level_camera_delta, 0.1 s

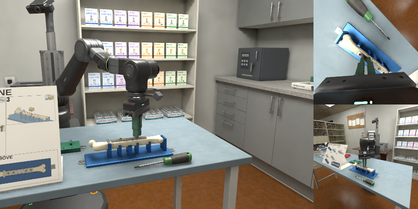R -69 290 844, 0 100 0, -43 0 -90, 8. Base. Camera 1227, 0 21 98, 100 -1 0

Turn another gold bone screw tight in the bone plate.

R500500500500504500515 B500500500
